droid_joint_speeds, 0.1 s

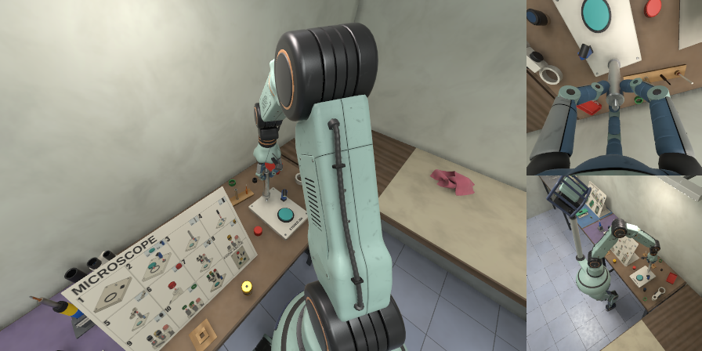R joints 30 23 104 5 47 -73, 410 -242 988, 1 0 -100, 77 63 0, 19, tips 0 -16 146, 16 9 146, -16 9 146. Torso joints 290. Base. Camera 29 153 1543, 50 -49 -72, -70 -71 0

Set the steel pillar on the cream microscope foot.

[-0.01, 0.03, 0.01, 0.00, -0.04, 0.00, 0.97, 0.000, 0.000, 0.000, 0.000, 0.000, 0.000, 0.000, 0.000, 0.000, 0.000, 0.000, 0.000, 0.00]
